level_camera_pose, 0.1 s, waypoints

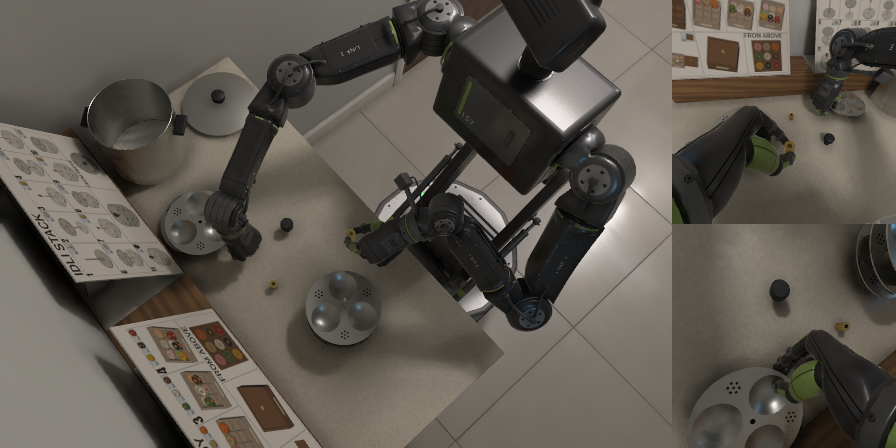R -208 1326 499, -52 82 25, 75 57 -33, 11, tips 15 28 125, 24 53 126, 6 55 125, -10 40 66, -22 39 60. L 67 1202 457, -46 79 41, 67 -1 75, 4, tips 16 -34 124, 15 -60 126, 7 -45 63, -10 -43 56, -22 -42 51. Base. Camera 1349, 2 93 37, 100 -2 0
R448831375448582525575557467011t500500500i500500500m500500500r500500500l500500500 L517800364454579541567499575004t500500500i500500500m500500500r500500500l500500500 B500500500

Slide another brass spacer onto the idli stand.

R448831375446580526573560468008i500498500m500496500 L516796360450579536558499581000t501489496i502510497l501500500
